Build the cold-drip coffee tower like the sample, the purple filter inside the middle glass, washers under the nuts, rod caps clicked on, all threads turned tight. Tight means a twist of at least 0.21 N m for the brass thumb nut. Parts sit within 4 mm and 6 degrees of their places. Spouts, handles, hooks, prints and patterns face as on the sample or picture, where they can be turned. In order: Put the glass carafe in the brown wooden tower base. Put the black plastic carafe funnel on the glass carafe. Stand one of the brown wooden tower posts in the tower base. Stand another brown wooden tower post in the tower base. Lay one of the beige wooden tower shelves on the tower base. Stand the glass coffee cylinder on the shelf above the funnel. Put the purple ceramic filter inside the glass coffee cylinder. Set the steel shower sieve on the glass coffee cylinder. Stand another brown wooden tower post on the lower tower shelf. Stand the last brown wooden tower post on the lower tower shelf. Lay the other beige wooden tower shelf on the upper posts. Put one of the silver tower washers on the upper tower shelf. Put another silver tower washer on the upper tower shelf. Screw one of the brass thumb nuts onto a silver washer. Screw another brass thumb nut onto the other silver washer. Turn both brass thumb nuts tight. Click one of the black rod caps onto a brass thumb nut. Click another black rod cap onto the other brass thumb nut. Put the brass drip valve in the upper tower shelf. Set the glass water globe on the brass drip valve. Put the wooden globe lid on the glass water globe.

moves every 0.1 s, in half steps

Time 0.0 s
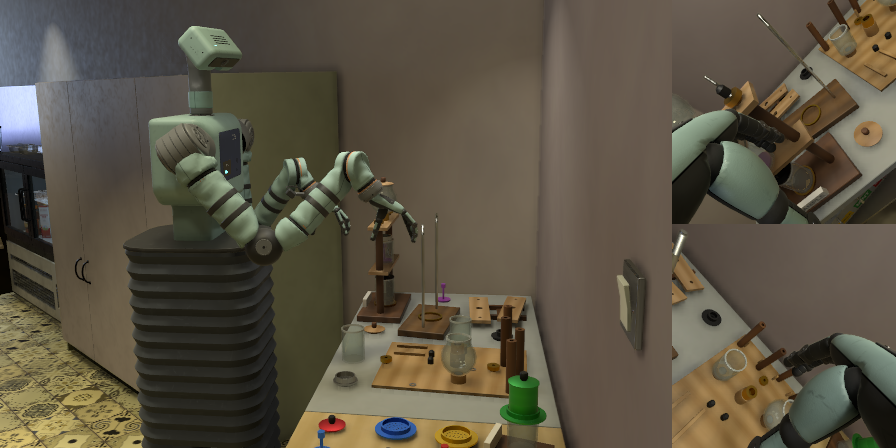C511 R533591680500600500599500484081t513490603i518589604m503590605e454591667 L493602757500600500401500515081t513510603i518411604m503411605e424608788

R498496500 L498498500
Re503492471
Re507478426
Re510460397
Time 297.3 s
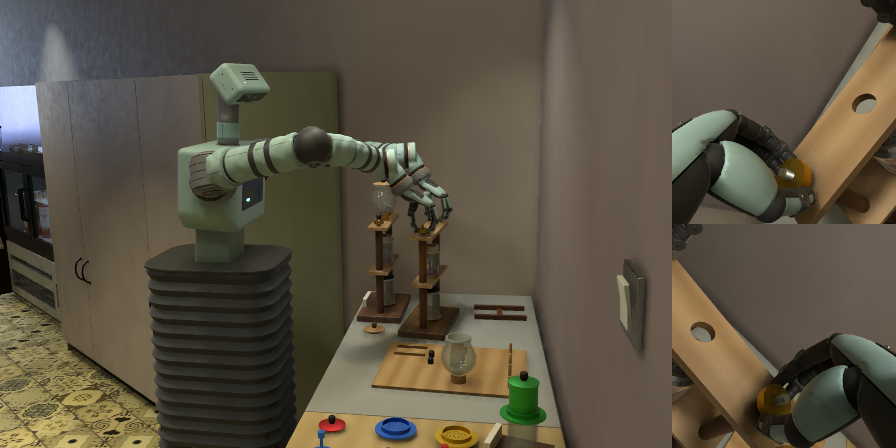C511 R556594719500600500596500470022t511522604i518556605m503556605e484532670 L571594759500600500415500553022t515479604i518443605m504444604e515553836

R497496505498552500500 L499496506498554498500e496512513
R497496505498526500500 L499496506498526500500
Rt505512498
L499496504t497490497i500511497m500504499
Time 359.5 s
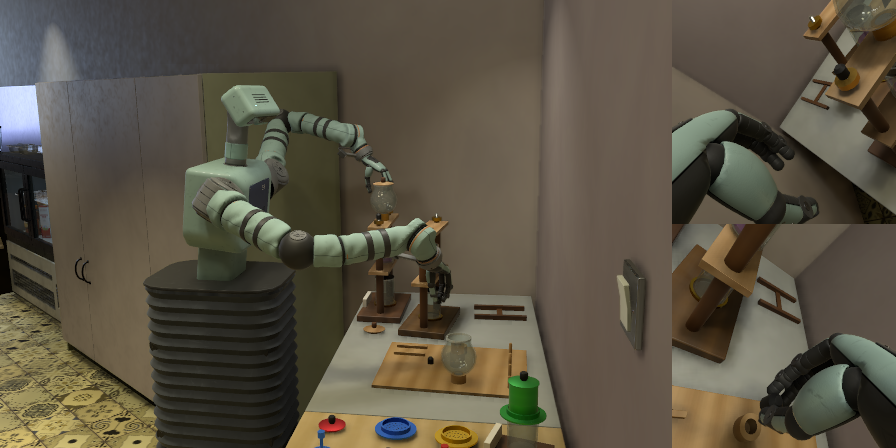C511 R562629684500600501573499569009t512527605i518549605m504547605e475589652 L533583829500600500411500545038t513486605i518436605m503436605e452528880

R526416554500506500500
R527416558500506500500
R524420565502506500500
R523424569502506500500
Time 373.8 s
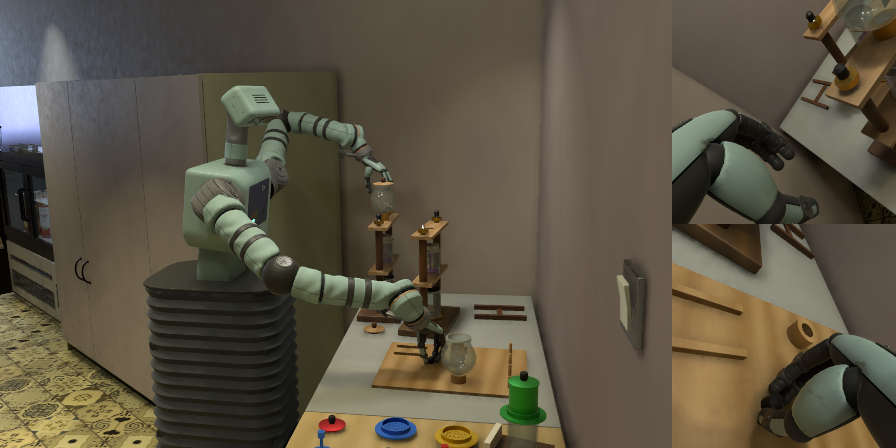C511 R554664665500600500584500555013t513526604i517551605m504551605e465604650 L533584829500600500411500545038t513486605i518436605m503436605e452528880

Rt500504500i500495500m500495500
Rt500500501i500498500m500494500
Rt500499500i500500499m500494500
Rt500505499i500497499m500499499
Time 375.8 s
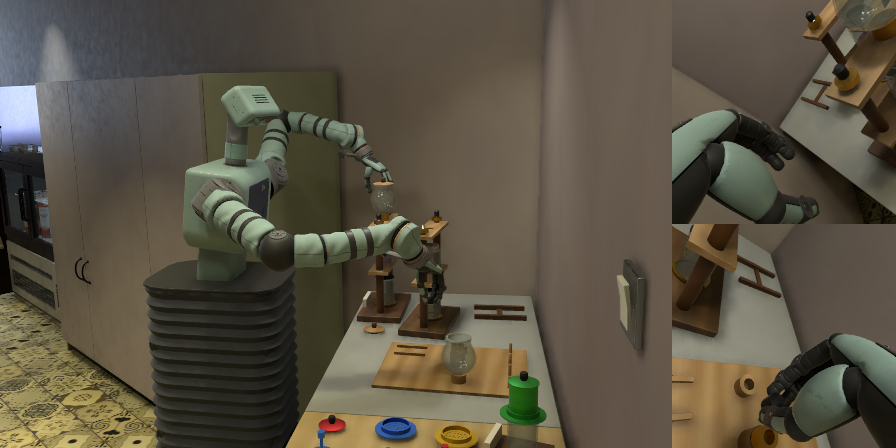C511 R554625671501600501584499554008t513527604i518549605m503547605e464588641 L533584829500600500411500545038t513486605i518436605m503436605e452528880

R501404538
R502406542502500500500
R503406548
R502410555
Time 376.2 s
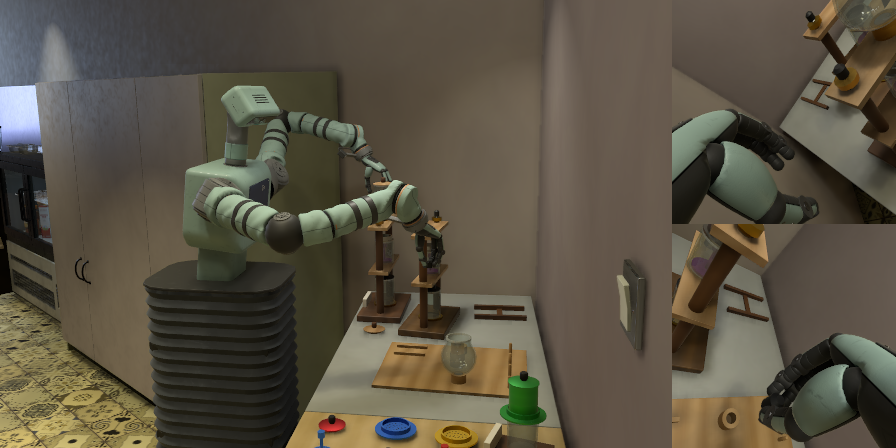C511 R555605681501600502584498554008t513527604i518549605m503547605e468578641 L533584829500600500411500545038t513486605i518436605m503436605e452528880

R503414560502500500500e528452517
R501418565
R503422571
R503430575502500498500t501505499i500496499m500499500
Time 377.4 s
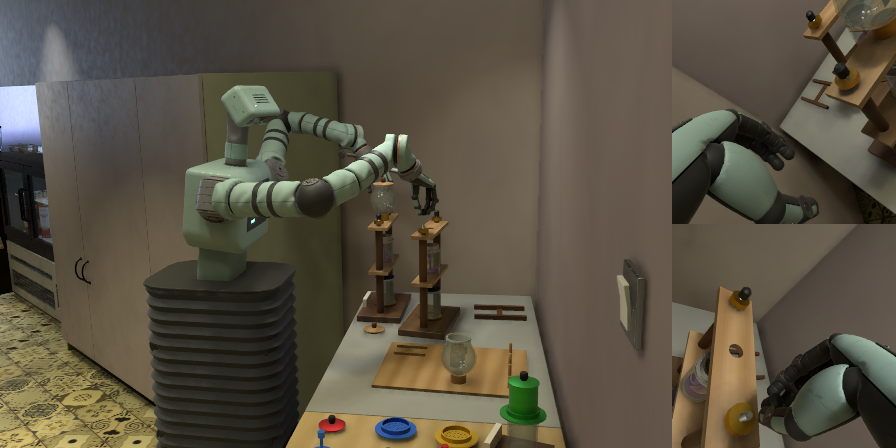C511 R557583721502600503584496554009t513527604i517549605m503547605e485561659 L533584829500600500411500545038t513486605i518436605m503436605e452528880

R496516499
hold
hold
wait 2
R497498496
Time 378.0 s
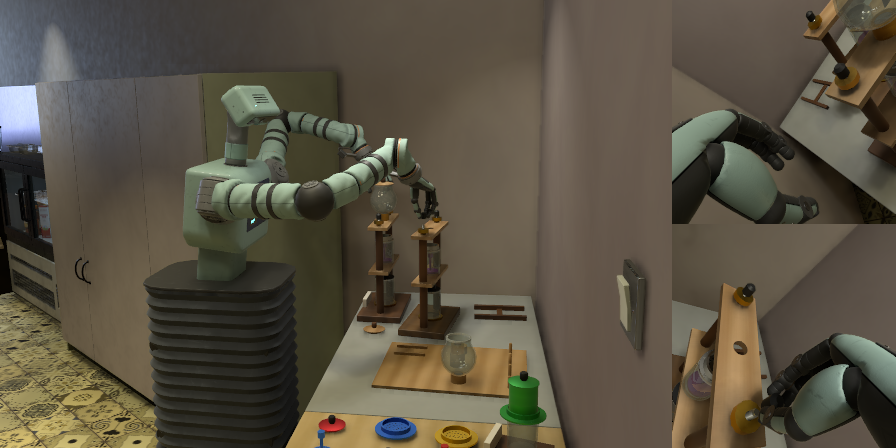C511 R557584721502600504584496554009t513527604i517549605m503547605e485563659 L533584829500600500411500545038t513486605i518436605m503436605e452528880

hold
hold
hold
R496500499504500501500
R495504497508500501500
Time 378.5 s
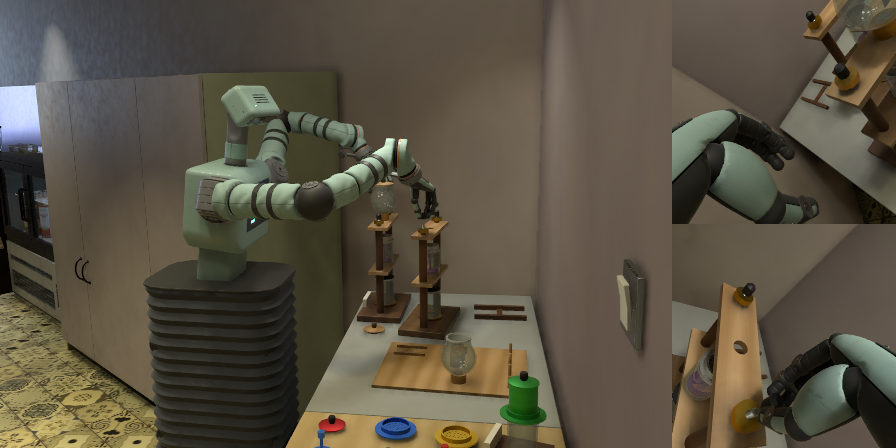C511 R557585721502600505584496554009t513527604i517549605m503547605e485563658 L533584829500600500411500545038t513486605i518436605m503436605e452528880

R495508497508500501500
R495510497
R496506499
R498504498
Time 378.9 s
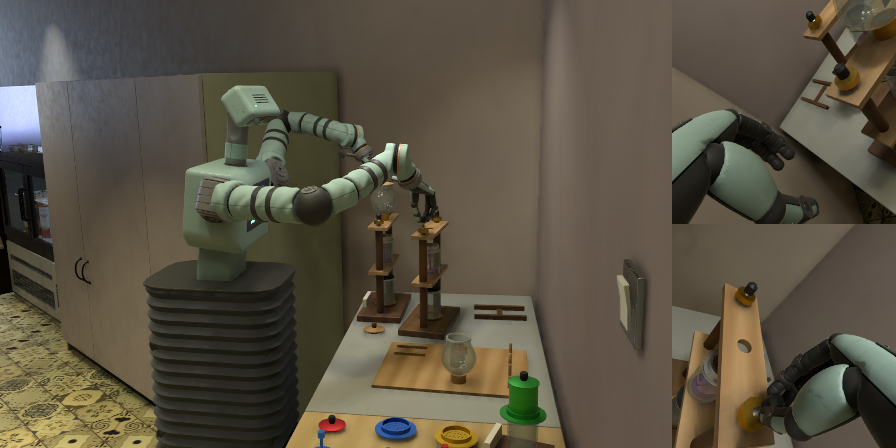C511 R557587720501600508584494554009t513527604i517549605m503547605e484566657 L533584829500600500411500545038t513486605i518436605m503436605e452528880

hold
Rt500506498
R496496499502500500500
hold
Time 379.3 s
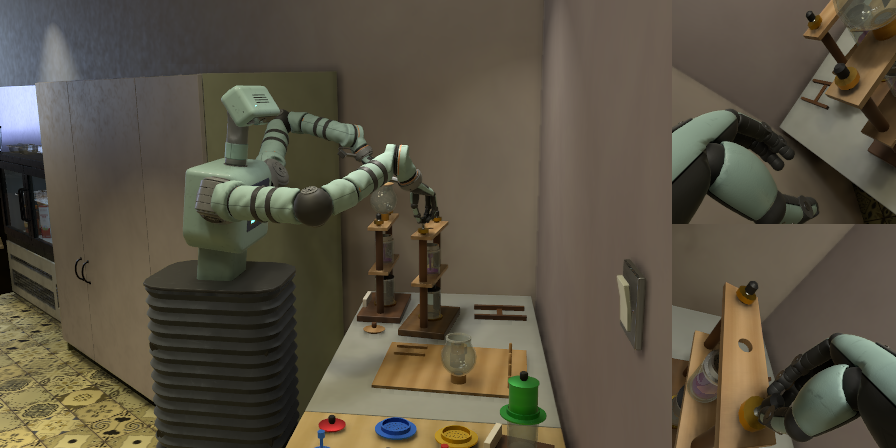C511 R557587720501600509584494554009t512527604i517549605m503548605e484566657 L533584829500600500411500545038t513486605i518436605m503436605e452528880

hold
hold
R498498500
hold
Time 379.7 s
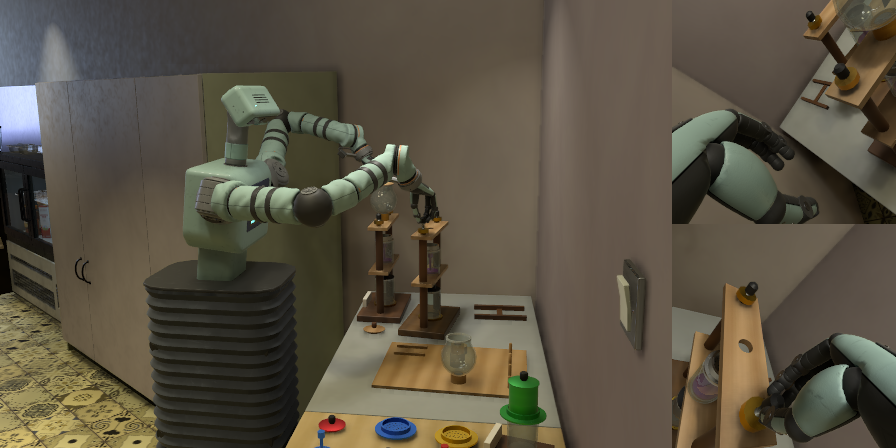C511 R557587721501600509584494554009t512527604i517549605m503548605e484566657 L533584829500600500411500545038t513486605i518436605m503436605e452528880

R498500500
hold
R498500498
R498502498
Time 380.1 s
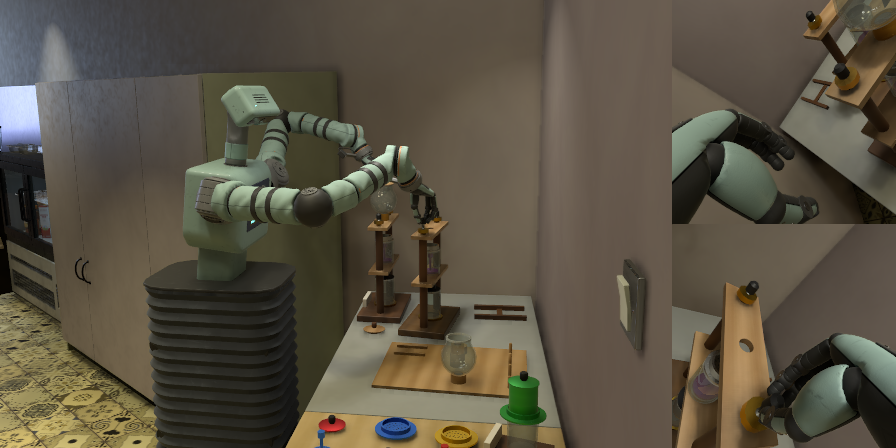C511 R557588721501600509584494554009t512527604i517549605m503548605e484566657 L533584829500600500411500545038t513486605i518436605m503436605e452528880

R498504498
R498502498
R496500499
hold
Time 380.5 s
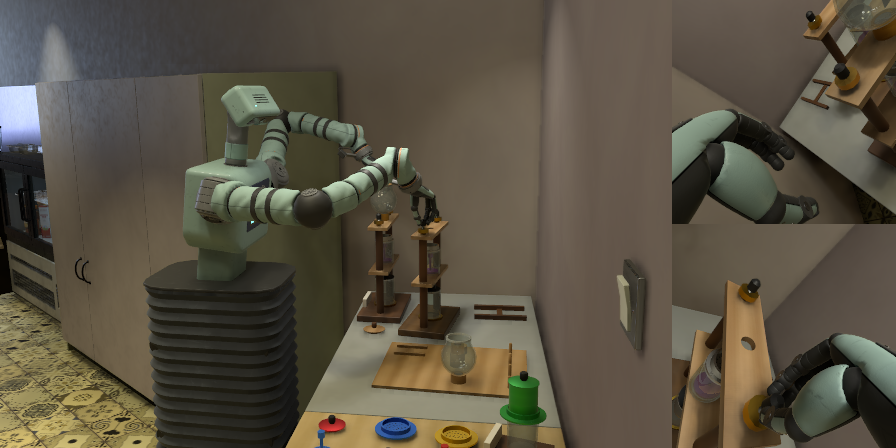C511 R557589721501600509584494554009t512527604i517549605m503548605e484567657 L533584829500600500411500545038t513486605i518436605m503436605e452528880

hold
hold
R498500498
R498504498
hold
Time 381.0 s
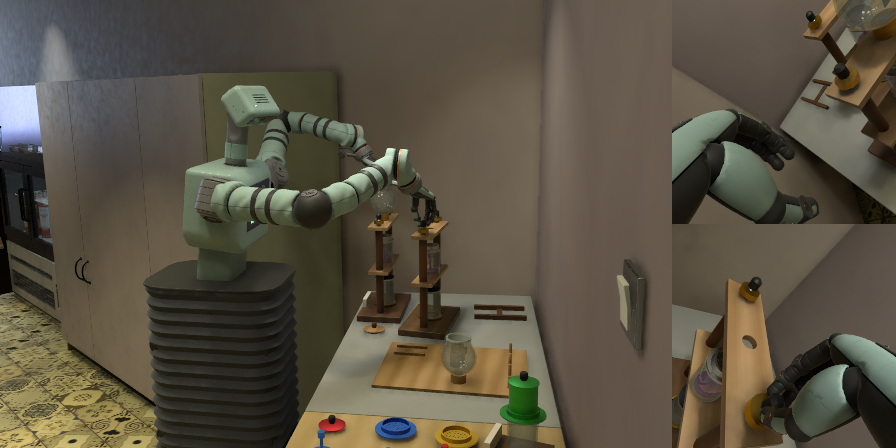C511 R557590721502600509584494554009t512527604i517549605m503548605e484568657 L533584829500600500411500545038t513486605i518436605m503436605e452528880

hold
hold
R498496498t500503499i500497499m500499500
R498494498t500501500i500499500m500499500
Rt500499500i500501500m500501500
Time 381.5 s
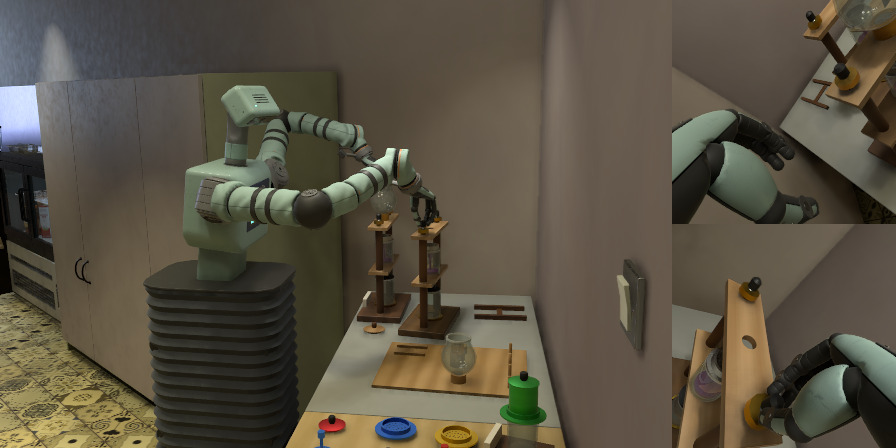C511 R557590721501600509584494554010t512526604i518549605m503548605e484567657 L533584829500600500411500545038t513486605i518436605m503436605e452528880

R498494498498500500500t500498500i500502500m500502500
R498488500492500501500t500498500i500503500m500503500
R496482501488500502500t500498500
R496476501488500502500t500499500i500503500m500505500
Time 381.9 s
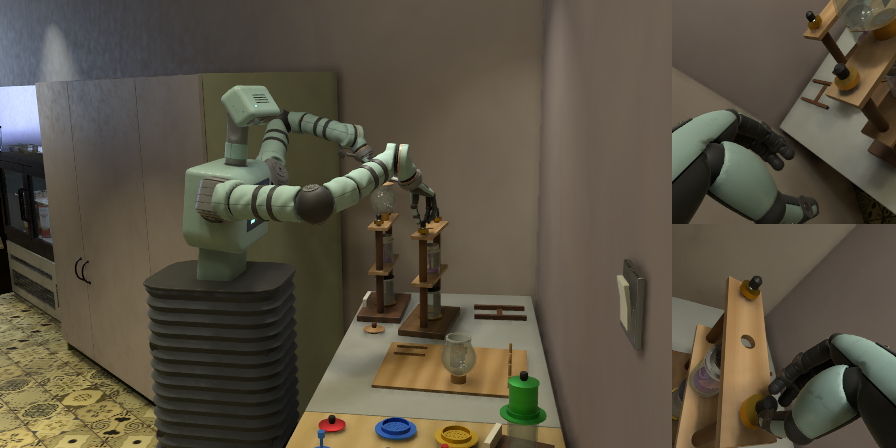C511 R557587721500600503584498554015t512524604i518552605m503551605e485565658 L533584829500600500411500545038t513486605i518436605m503436605e452528880

R496474499492500499500t501501500m500504500
R496484499t501501500
R495492497498500500500
hold
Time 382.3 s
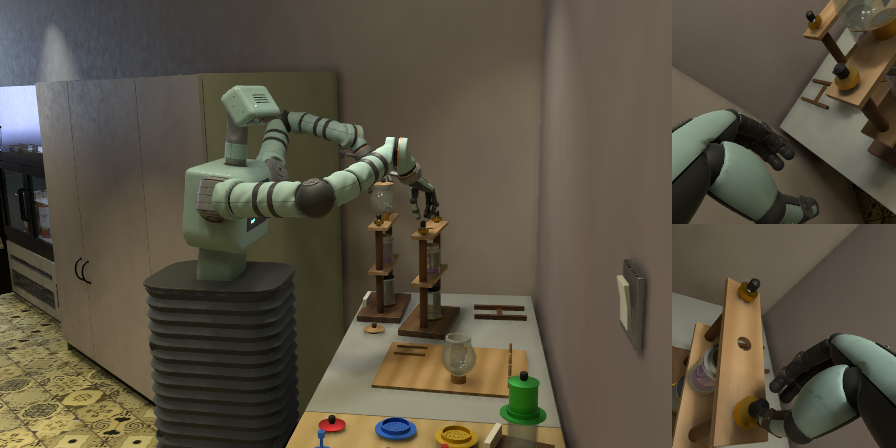C511 R556585720500600500584500554017t513525604i518554605m503554605e485562659 L533584829500600500411500545038t513486605i518436605m503436605e452528880

R498498498
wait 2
R496498501t500504500i500495500m500495500
R496500501
Rt500504500i500495500m500495500
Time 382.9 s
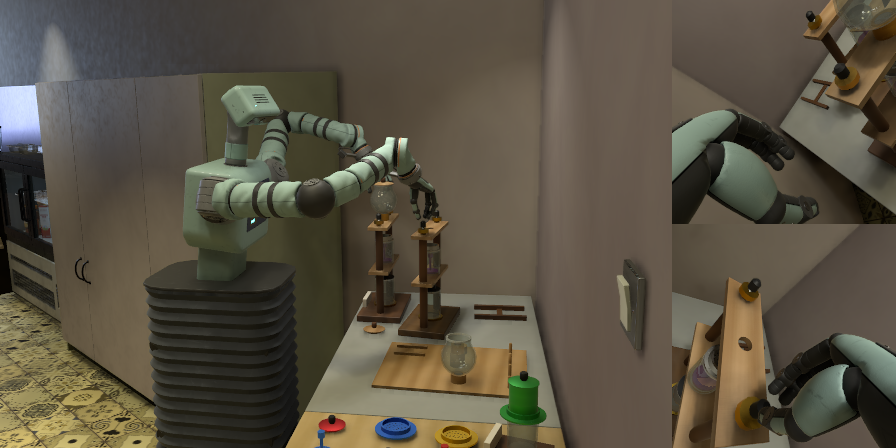C511 R556585721500600500584500554011t513527604i518551605m503551605e485562660 L533584829500600500411500545038t513486605i518436605m503436605e452528880

R498500498t500504500i500495500m500494500
R498500498i500495500m500495500
R498502498t500504500i500494500m500494500
R498504498t500504501i500495500
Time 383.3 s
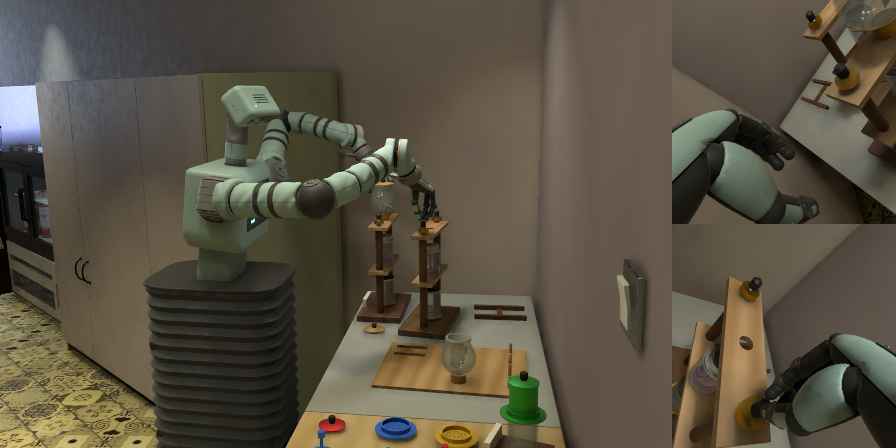C511 R556586721500600500584500554001t513531604i518545606m503545606e485562660 L533584829500600500411500545038t513486605i518436605m503436605e452528880

R496508499t500504500
R496512499t500505500
R496516499t501515494i499490496m501494497
R496520499t502524488i498484492m501491495
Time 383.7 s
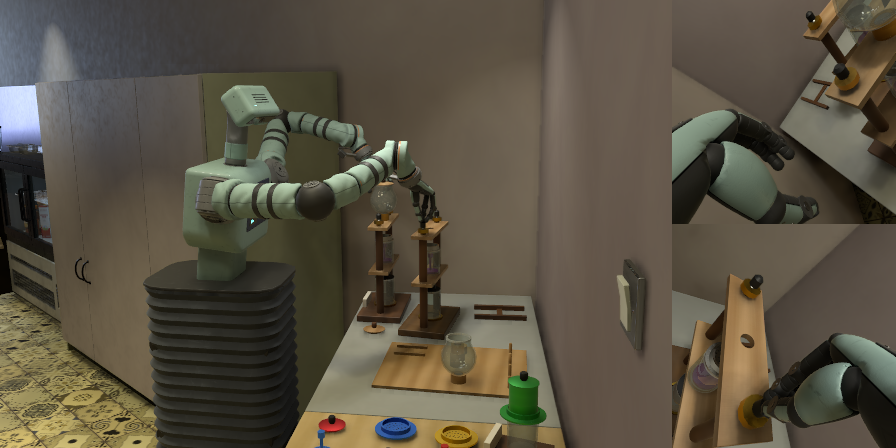C511 R556587721501600500584499554000t513534605i518542605m503544606e485563659 L533583829500600500411500545038t513486605i518436605m503436605e452528880

R496522501t503527485i498482490m501489494
R498526498t506535478i496475485m502484492
R500528498t505530483i496477487m503487494
Rt505525487i497480490m502493497
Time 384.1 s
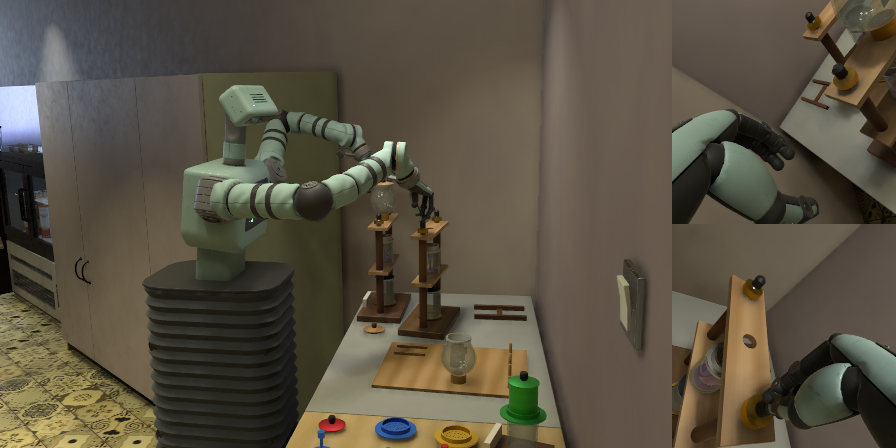C511 R556587721501600500584499554000t511538603i519541605m503537603e485564659 L532583829500600500411500545038t513486605i518436605m503436605e452529880

Rt504519491i497484492m501495498
Rt504514494i498488494m501497498
Rt503508497i498492497m501499500
R503524495t503505498i499493497m501500500
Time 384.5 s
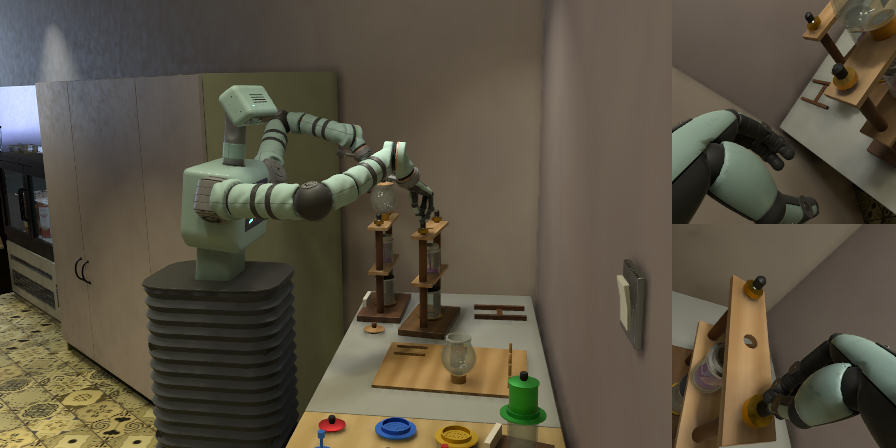C511 R556587721501600500584499554000t511538603i518542605m503537603e485564659 L532583829500600500411500545038t513486605i518436605m503436605e452529880

R503510495t502498500i500501500m500506502
R503492495t501483502i501517502m500520503
R501470494t500474501i501527501m499529503
R498452490500502500500t500476500i499523499m500522501
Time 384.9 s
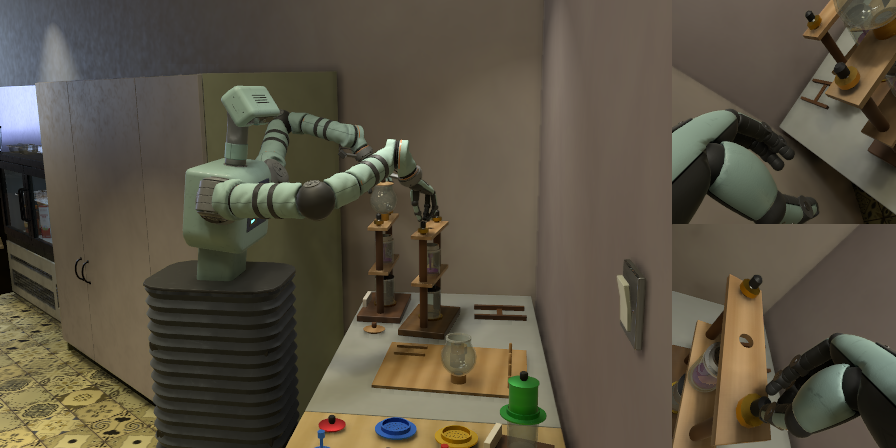C511 R557585720500600500584500554018t513524605i519556607m503554606e485562660 L534584829500600500411500545038t513486605i518436605m503436605e452529880

R498456476500506500500m501515499
R501474459500508500500t500494500
R507500440500510500500
R513522425500512500500m500501500
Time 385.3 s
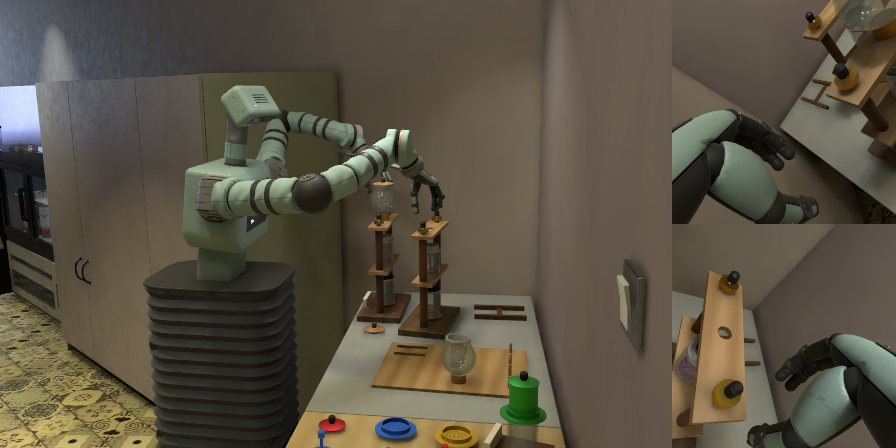C511 R558580712500600500587500549046t513510604i518568605m504569605e483559657 L533583829500600500411500545038t513486605i518436605m503436605e451528880

R517540414500514500500
R517552412500516498500
R513560414500516498500
R511564417500516500500
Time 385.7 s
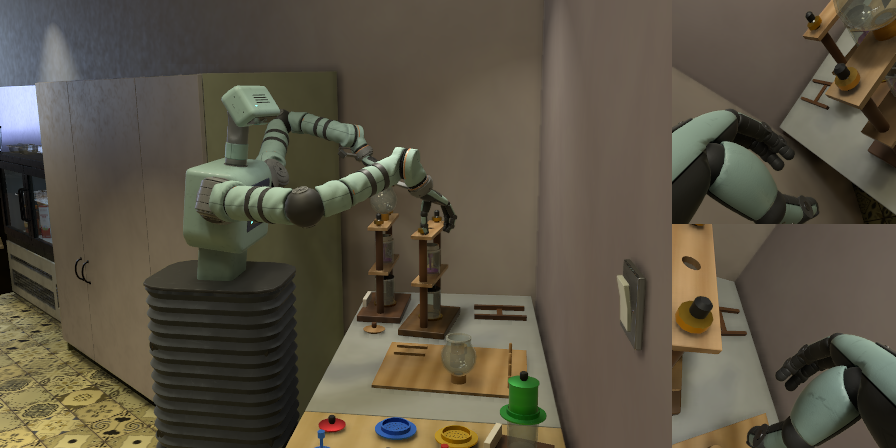C511 R562591694500600500592500539046t513510605i518568605m504569605e478566650 L533584829500600500411500545038t513486605i518436605m503436605e451528880

R512568421500516500500
R513572425500516500500
R514576428498516500500
R512580433498516498500
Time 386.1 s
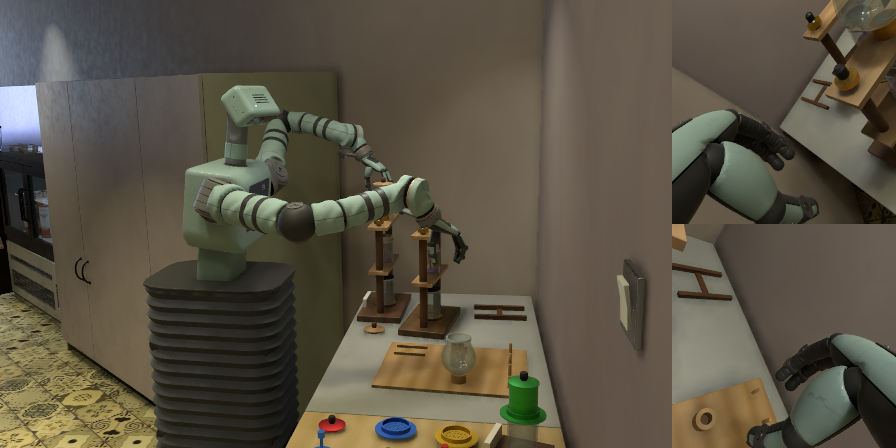C511 R566608677499600500596501527046t513510605i518568605m504569605e475574647 L533583829500600500411500545038t513486605i518436605m503436605e452528880

R511582439500518498500
R510586443500518500500
R508590452500516500500
R507590460500516498500
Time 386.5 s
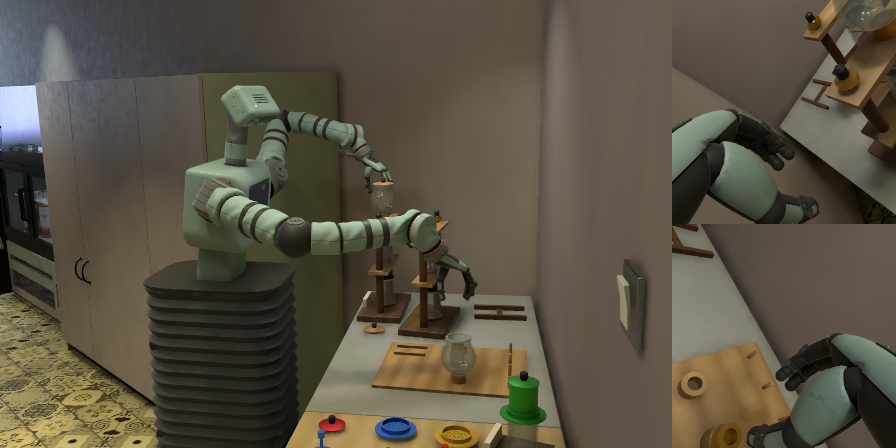C511 R569627664499600501599501515046t513510605i518568605m504569605e474583648 L533583829500600500411500545038t513486605i518436605m503436605e451528880

R503582473498514498500
R501572486498512498500
R499554494500510498500
R498536500
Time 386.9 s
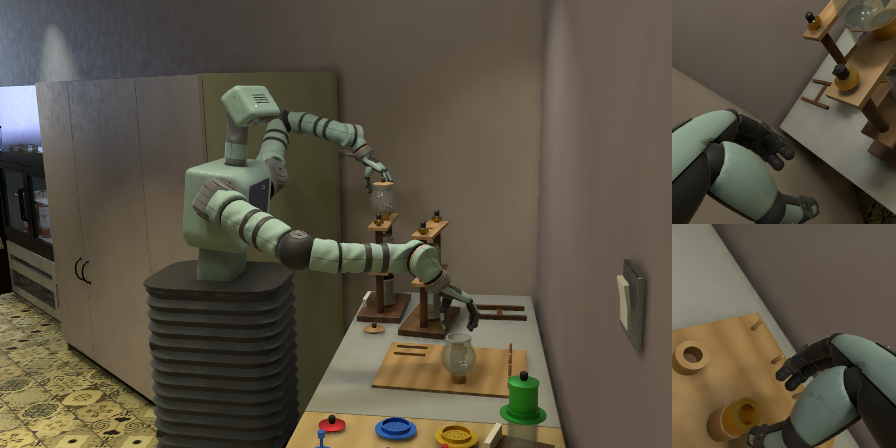C511 R570644660500600500600500505046t513510605i518568605m504569605e474591651 L533584829500600500411500545038t513486605i518436605m503436605e451528880

R498516500
hold
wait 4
R498496502
hold
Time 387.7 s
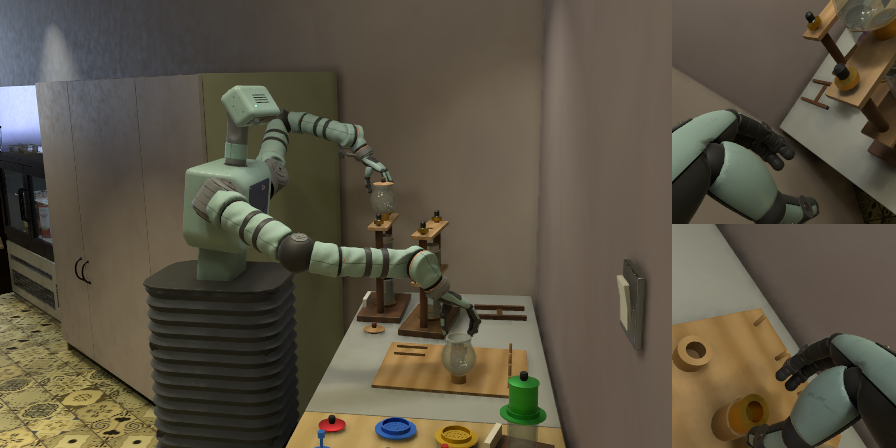C511 R570646660500600500600500505046t513510605i518568605m504569605e474592651 L533584829500600500411500545038t513486605i518436605m503436605e452528880

hold
hold
R496510501500500502500
R496524499
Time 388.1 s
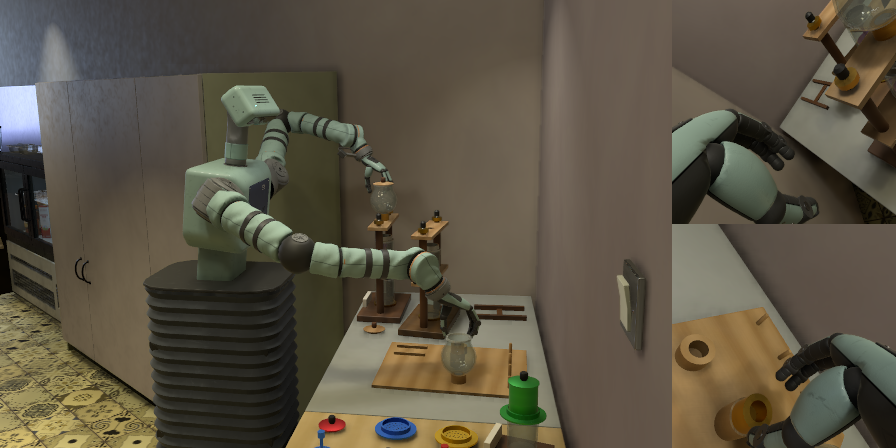C511 R570648660499600500600501505046t513510605i518568605m504569605e474592652 L533584829500600500411500545038t513486605i518436605m503436605e452528880

R496530499
R496530499
R498524500
R498516500
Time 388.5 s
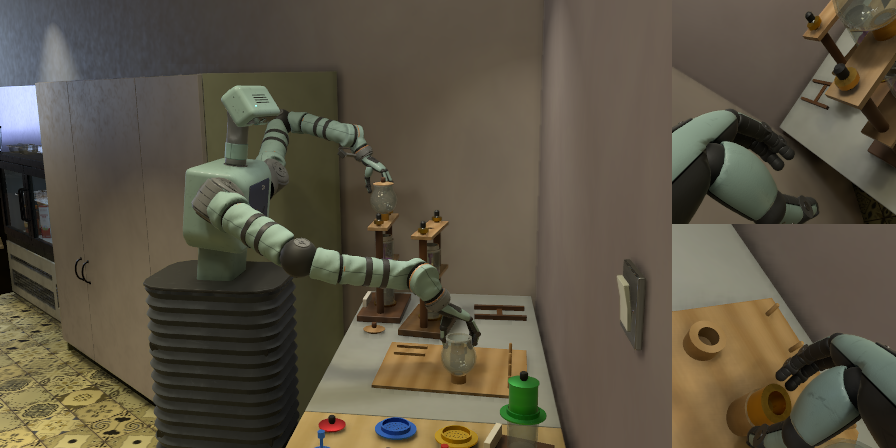C511 R570654660499600500600501505046t513510605i518568605m504569605e475595654 L533584829500600500411500545038t513486605i518436605m503436605e452528880

hold
hold
hold
Rt500505500i500495500m500495500
hold
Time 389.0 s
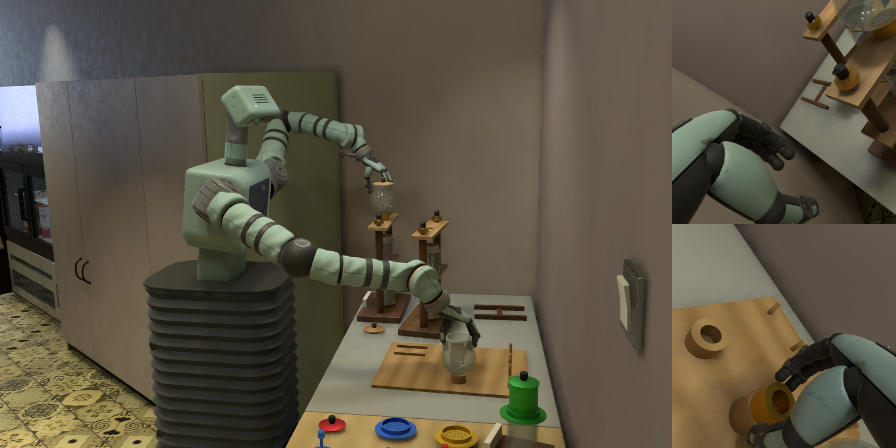C511 R570655660499600500600501505041t513512605i518566605m504566605e475596655 L533584829500600500411500545038t513486605i518436605m503436605e452528880

Rt500505500i500495500m500495500
Rt500504500i500495500m500495500
Rt500505500i500495500m500495500
Rt500505500i500496500m500495500
